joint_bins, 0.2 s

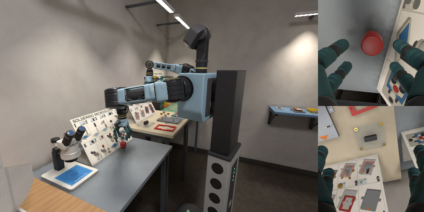R joints 109 27 -97 68 105 -98 -49, 565 -161 376, 0 0 -100, 0 100 0, 112, tips 19 -66 131, 19 66 131, -19 66 131, -19 -66 131. L joints 80 34 -102 82 -96 72 72, 519 167 105, -1 0 -100, 93 38 -1, 58, tips 19 37 131, 19 -37 131, -19 -37 131, -19 37 132. Torso joints 724. Base. Camera -309 814 559, 61 -76 -22, -78 -62 1

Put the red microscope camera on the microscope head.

128 128 128 128 128 128 128 255 128 128 128 128 128 128 128 128 128 128 128 128 130 125 122 125 131 124 128 133 128 128 128 128 128 128 128 128 128 128 128 128 128 128 128 128
